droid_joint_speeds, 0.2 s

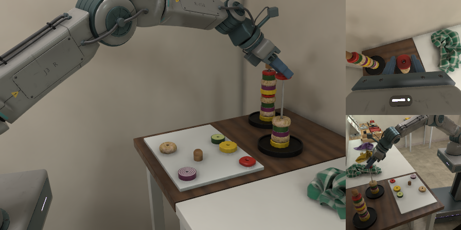R joints -26 56 9 47 -42 43 -130, 814 336 239, 71 -1 -71, 0 -100 1, 44. Torso joints 541. Camera 395 -552 494, 11 93 -36, 99 -14 -6

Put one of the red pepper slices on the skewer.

[-0.01, 0.06, -0.01, -0.04, -0.01, -0.02, 0.01, 0.62, 0.000]
